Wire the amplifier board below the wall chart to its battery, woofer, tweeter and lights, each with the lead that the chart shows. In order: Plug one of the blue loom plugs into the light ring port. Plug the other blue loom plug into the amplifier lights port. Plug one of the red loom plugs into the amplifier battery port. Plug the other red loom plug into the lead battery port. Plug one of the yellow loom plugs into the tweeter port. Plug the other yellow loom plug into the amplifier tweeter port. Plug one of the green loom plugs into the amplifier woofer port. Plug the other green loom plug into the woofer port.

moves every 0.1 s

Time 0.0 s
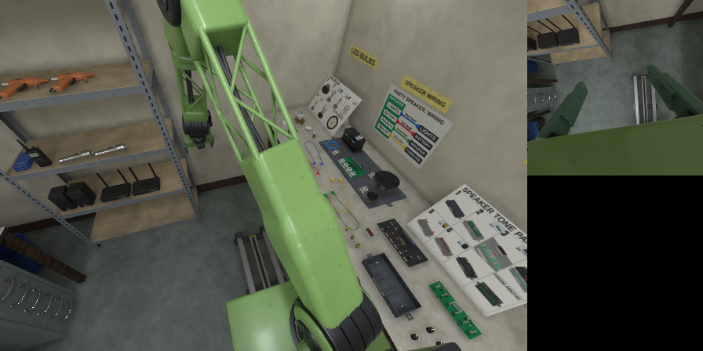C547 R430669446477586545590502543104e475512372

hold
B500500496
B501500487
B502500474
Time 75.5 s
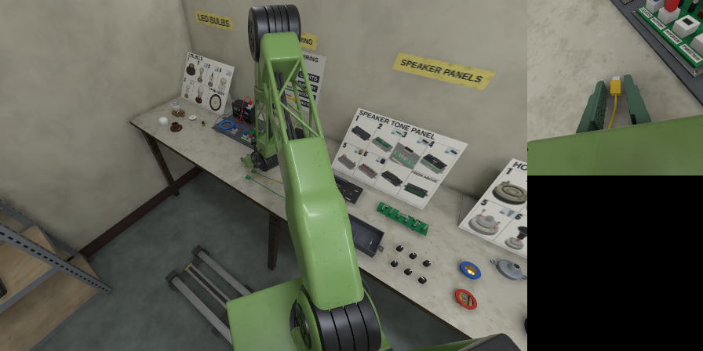C547 R480696459450557565580500560029e512544415

R501500500500500500471
hold
hold
hold
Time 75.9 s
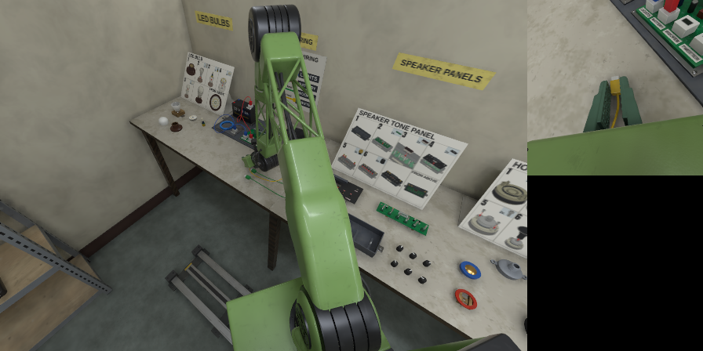C547 R480696460450557565580500560015e512544415

hold
hold
hold
hold
R500490500
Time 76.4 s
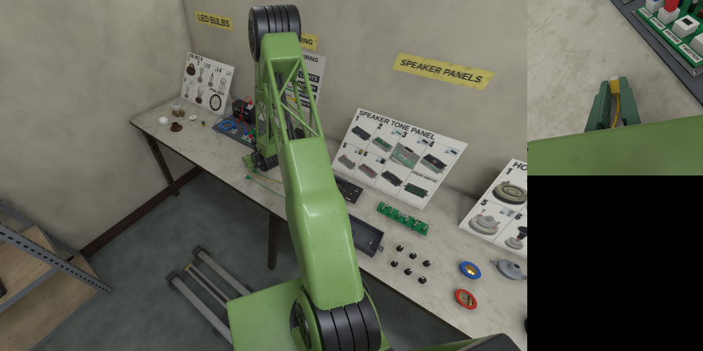C547 R480695459450557565580500560015e512544415

R499480500499498499500
R499476500496494497500
R500478500493490494500
R501480499491487492500
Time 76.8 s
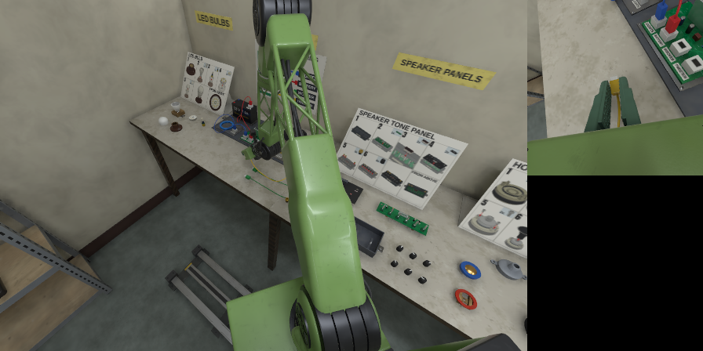C547 R480685459448565555572500569015e516532407

R500482499491486492500
R500485500492487492500
R501486500493487492500
R501487500494488492500
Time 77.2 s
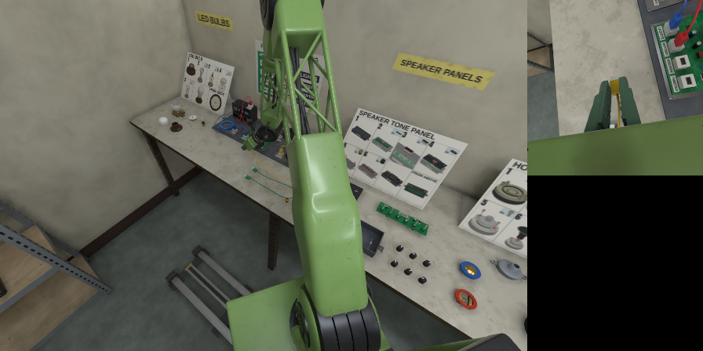C547 R480679459447575538559500581015e520521400

R501489500495490492500
R501489500496490492500
R501490500496490493500
R501490500496491493500
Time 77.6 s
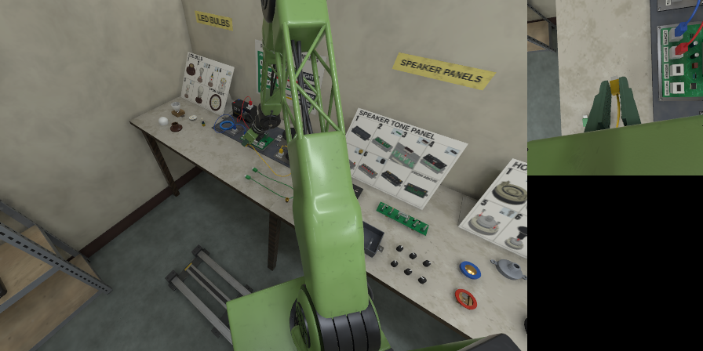C547 R480674459452584524544500590015e520517395

R501490500496491493500
R502490500497491492500
R502490501497490492500
R502489501497490492500
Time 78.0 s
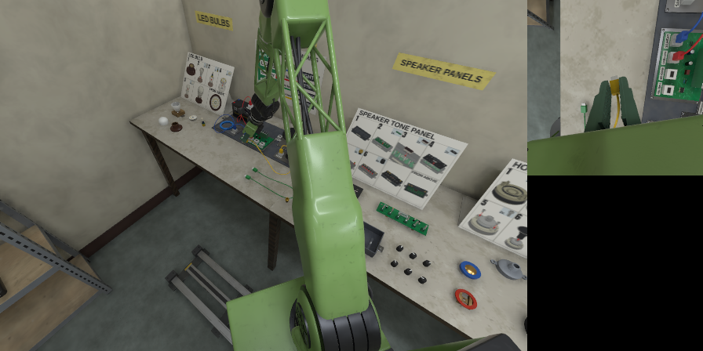C547 R481669460460591513531500595015e519514392

R503489501497489491500
R503488502498488490500
R504487503498488489500
R506487503498487489500
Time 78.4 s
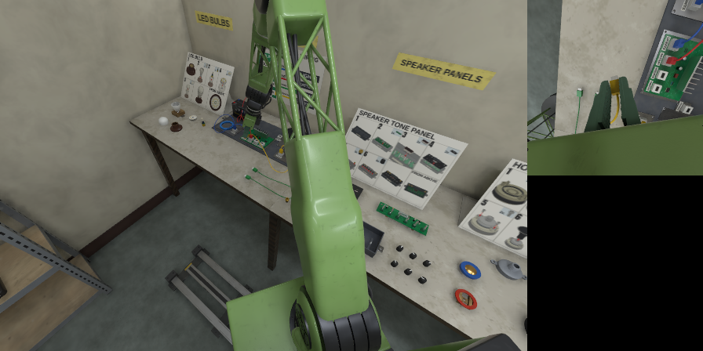C547 R483663461472596504513500599015e517512389

R507487505499486488500
R508488507500486487500
R510491508500486487500
R512496509500486488500
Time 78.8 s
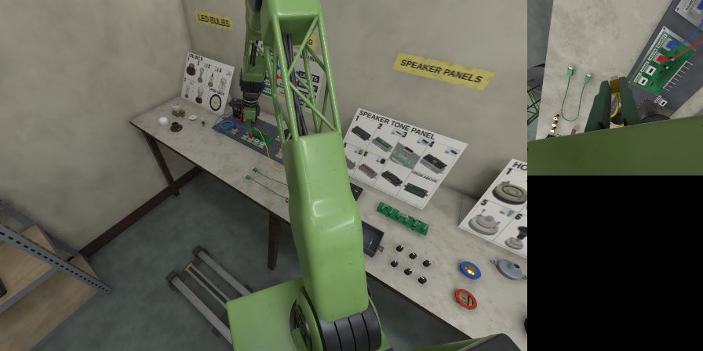C547 R487658464491600499491500600015e513511388

R511502510501486488500
R510507511502486488500
R510510510503486488500
R510512509504486488500
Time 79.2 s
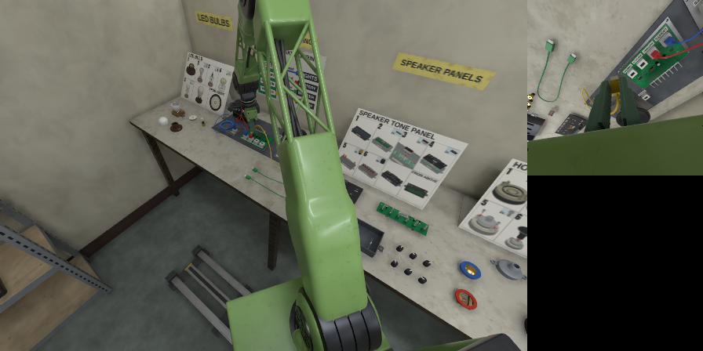C547 R492662469508600502470500595015e509514390

R508512508505486488500
R507514507505486489500
R507515507505486489500
R507514507506486489500
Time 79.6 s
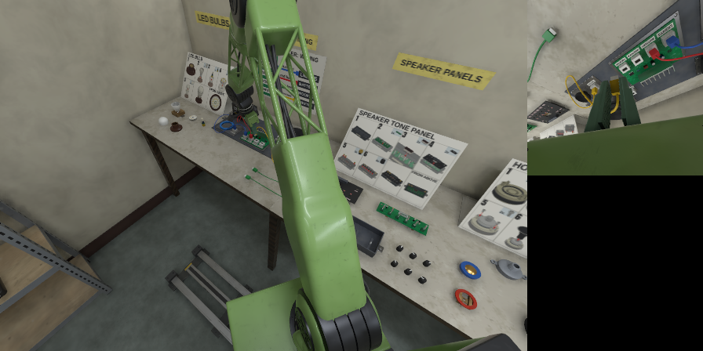C547 R495668472524596513450501586015e504518393

R506514507507486490500
R506514506507487490500
R506515506508487491500
R506514507508487491500
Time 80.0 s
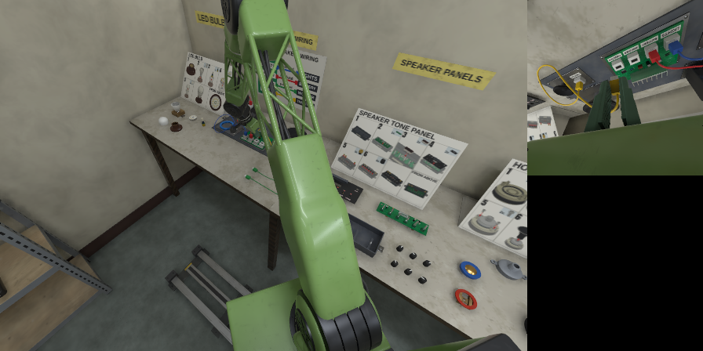C547 R498674475533590530433500574015e500522395

R507513507507488492500
R506514508507489493500
R507516509507490495500
R509518512505493497500
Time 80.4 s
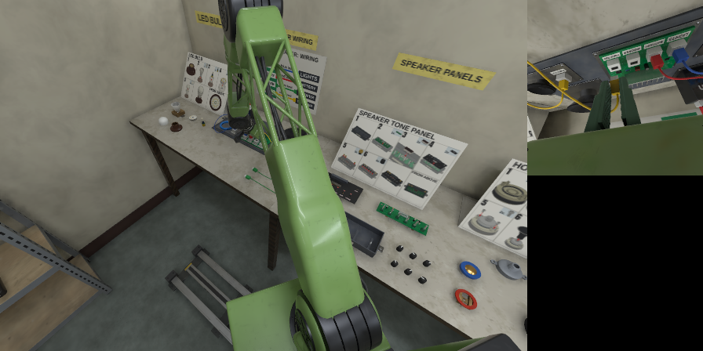C547 R501680478535583542423500564015e498527398

R510516512502496498500
R507511509
R503504505
R501500502
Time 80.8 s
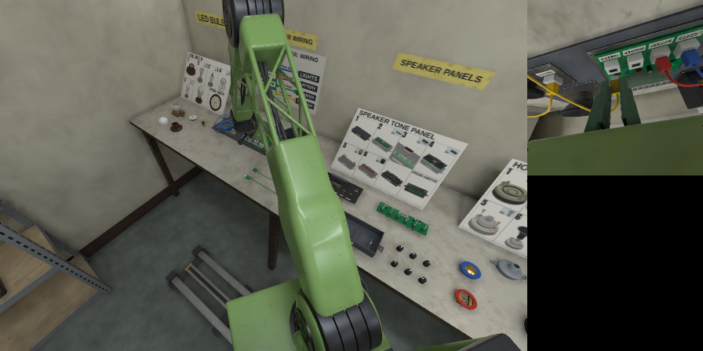C547 R504685483535582545421500561015e499531402

hold
R500500500
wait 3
R501503500501500500500
R501507500
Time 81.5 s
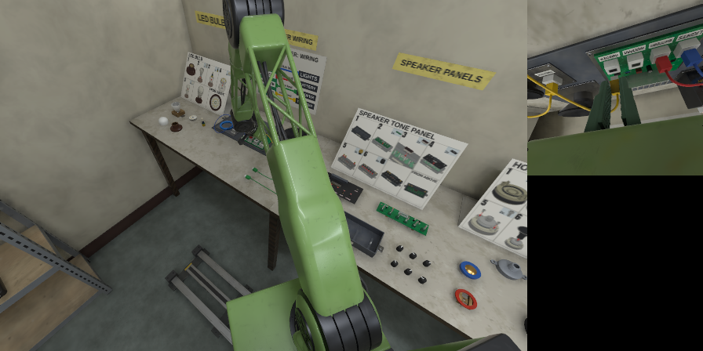C547 R504686483535582546421500561015e499531403

R500508500
R500506500
R500506500
R500507500
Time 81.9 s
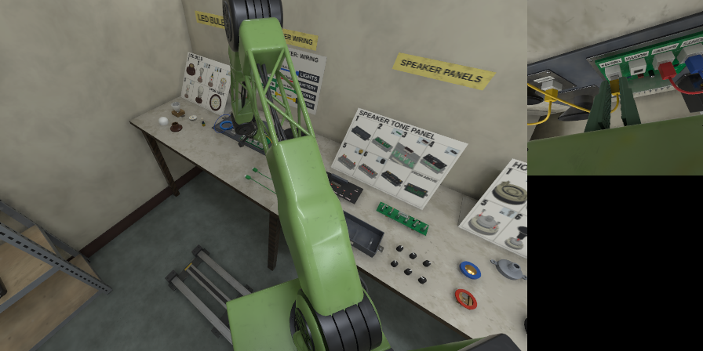C547 R504689483535582546421500561015e498534404

R500508500
R500511500
R500511500
R500509500
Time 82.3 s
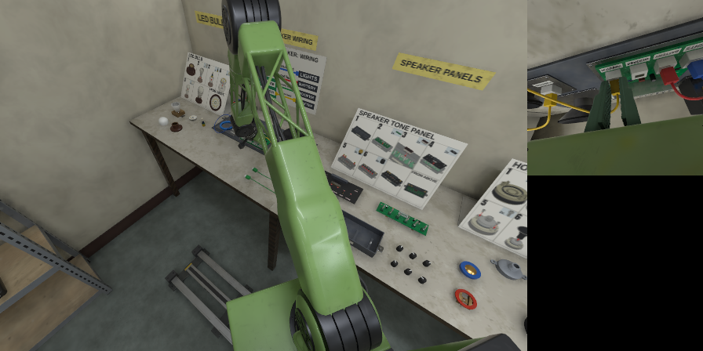C547 R504690483536581547421500561015e498535405

hold
R500508500
R500503500
R500499500
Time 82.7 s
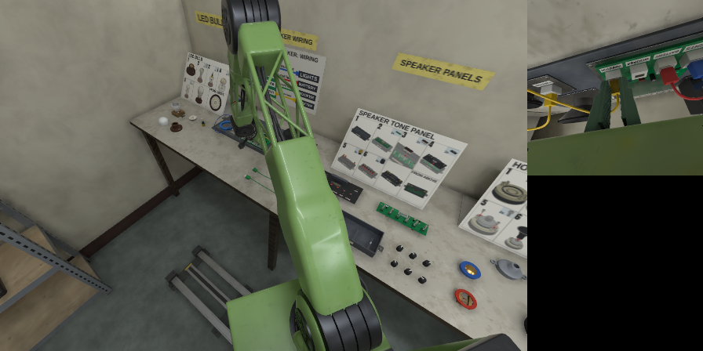C547 R504690483536581547421500561015e498535405

R500498500
hold
hold
R500498500500500500514
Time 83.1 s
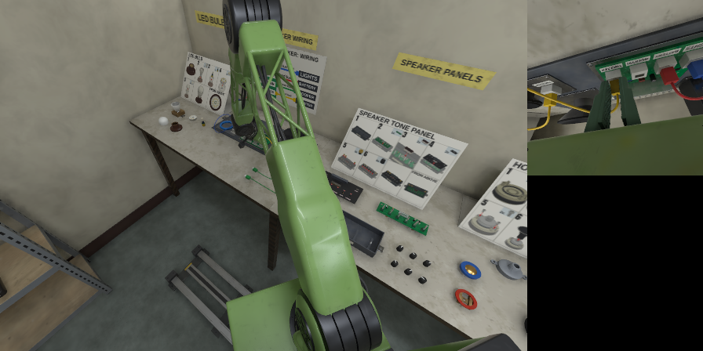C547 R504690483535582546421500561015e498535405

hold
hold
hold
hold
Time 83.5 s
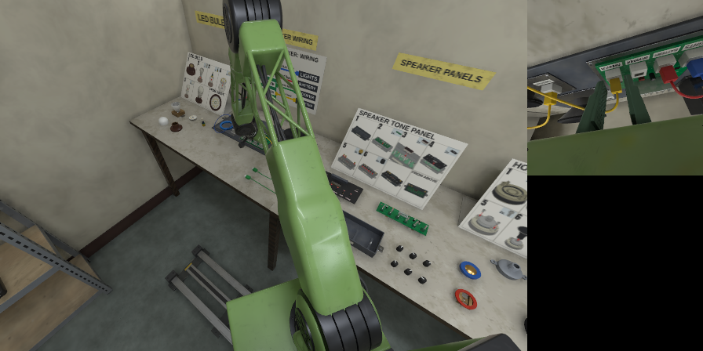C547 R504690483535582546421500561029e498535405

hold
R499495497
R496487493
R494480489499502501500
